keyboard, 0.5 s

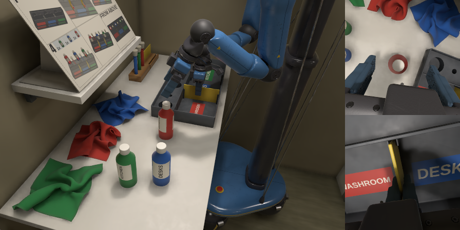R 143 652 1016, 1 100 0, 26 0 97, 8. L -5 469 769, -47 88 4, 8 0 100, 94. Base. Camera 704, 2 62 79, 100 -3 0

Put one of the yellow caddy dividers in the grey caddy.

R> f5 x7
